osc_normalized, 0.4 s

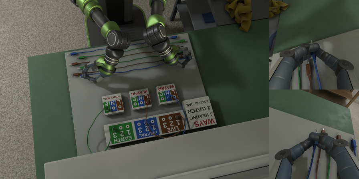R 533 -222 57, 0 -81 -59, -92 -23 33, 0, tips 0 -7 143, 12 -1 143, -12 12 147. L 533 252 58, -1 81 -59, 92 -23 -33, 0, tips 0 8 144, 12 2 142, -12 -11 147. Base. Camera 899 -114 992, -27 9 -96, 20 98 4

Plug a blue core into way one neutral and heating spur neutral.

[0.039, 0.028, 0.110, 0.154, -0.130, -0.129, 1.00, 0.000, 0.000, 0.000, 0.000, 0.000, 0.000, 0.000, 0.000, 0.000, 0.040, -0.027, 0.110, -0.156, -0.133, 0.122, 1.00, 0.000, 0.000, 0.000, 0.000, 0.000, 0.000, 0.000, 0.000, 0.000, 0.000, 0.000, 0.000]
